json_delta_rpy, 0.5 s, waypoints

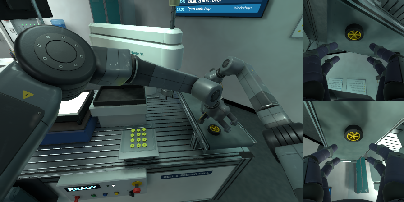R 906 -443 87, 59 17 -79, -27 96 0, 87, tips 22 -54 176, 22 53 176, -22 53 176, -22 -53 176. L 571 -388 86, 25 -56 -79, 91 41 0, 88, tips 22 54 176, 22 -53 176, -22 -53 176, -22 53 176. Camera 137 -8 525, 82 -7 -57, -9 -100 0

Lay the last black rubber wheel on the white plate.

{"right": {"position": {"x": 10.4, "y": 4.5, "z": -49.7}, "rotation": {"roll": -0.1, "pitch": 0.0, "yaw": 0.0}, "grip": 0.48, "thumb": {"thumb_x": 0.0, "thumb_y": 5.6, "thumb_z": -0.5}, "index": {"index_x": 0.0, "index_y": -6.1, "index_z": -0.5}, "middle": {"middle_x": 0.0, "middle_y": -6.1, "middle_z": -0.5}, "ring": {"ring_x": 0.0, "ring_y": 6.1, "ring_z": -0.5}}, "left": {"position": {"x": 5.2, "y": -8.7, "z": -48.8}, "grip": 0.49, "thumb": {"thumb_x": 0.0, "thumb_y": -5.7, "thumb_z": -0.5}, "index": {"index_x": 0.0, "index_y": 6.1, "index_z": -0.5}, "middle": {"middle_x": 0.0, "middle_y": 6.1, "middle_z": -0.5}, "ring": {"ring_x": 0.0, "ring_y": -6.1, "ring_z": -0.5}}}
